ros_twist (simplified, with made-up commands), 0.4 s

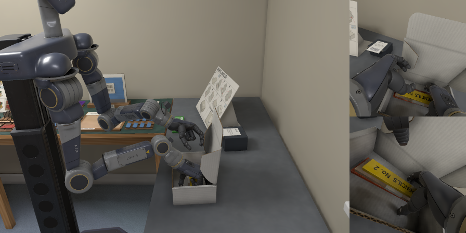R 495 -160 16, 2 0 -100, 100 -7 2, 90, tips 15 -7 124, 24 99 125, 6 95 125, -10 41 64, -22 39 59. L 517 -50 145, 33 -63 -71, -89 -46 0, 47, tips 15 -16 124, 24 -78 126, 6 -78 125, -10 -40 66, -21 -39 60. Base. Camera 370 -1127 749, 6 91 -40, 100 -9 -5

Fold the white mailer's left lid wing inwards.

right_twist: {linear: {x: 0.000, y: -0.001, z: 0.015}, angular: {x: 0.00, y: 0.00, z: 0.00}}
right_gripper: {position: 0.090}
right_thumb: {thumb_x: -0.001, thumb_y: -0.003, thumb_z: 0.001}
right_index: {index_x: 0.000, index_y: 0.000, index_z: 0.000}
right_middle: {middle_x: 0.000, middle_y: 0.000, middle_z: 0.000}
right_ring: {ring_x: 0.000, ring_y: 0.000, ring_z: 0.000}
right_little: {little_x: 0.000, little_y: 0.000, little_z: 0.000}
left_twist: {linear: {x: -0.104, y: 0.134, z: 0.032}, angular: {x: 0.01, y: 0.02, z: -0.54}}
left_gripper: {position: 0.047}
left_thumb: {thumb_x: 0.000, thumb_y: 0.000, thumb_z: 0.000}
left_index: {index_x: 0.000, index_y: 0.004, index_z: -0.001}
left_middle: {middle_x: 0.000, middle_y: 0.000, middle_z: 0.000}
left_ring: {ring_x: 0.000, ring_y: 0.000, ring_z: 0.000}
left_little: {little_x: 0.000, little_y: 0.000, little_z: 0.000}
cmd_vel: {linear: {x: 0.000, y: 0.000}, angular: {z: 0.000}}
